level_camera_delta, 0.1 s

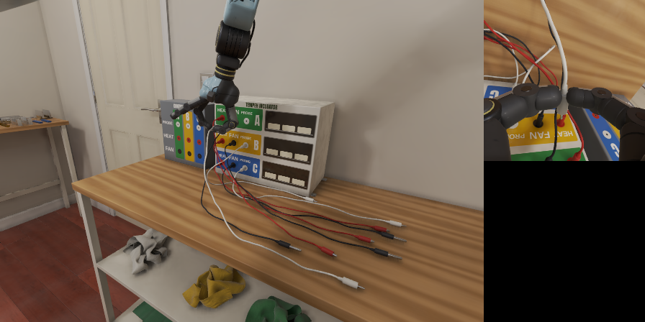R -94 168 780, -24 95 20, -93 -28 23, 4, tips 0 -15 156, 30 126 155, 0 12 158, -30 126 155. Camera 1222, 1 33 94, 100 -3 0

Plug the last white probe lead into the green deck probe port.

R546481523503524504496t500518487i500500500m500470478r500500500
